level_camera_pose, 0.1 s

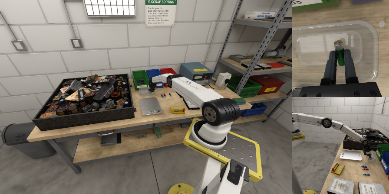R 45 666 979, -16 90 40, 97 7 22, 13. Camera 1461, 0 60 80, 100 0 0
R511667495484590540597507522013

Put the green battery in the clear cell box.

R511668495484590540597507522028
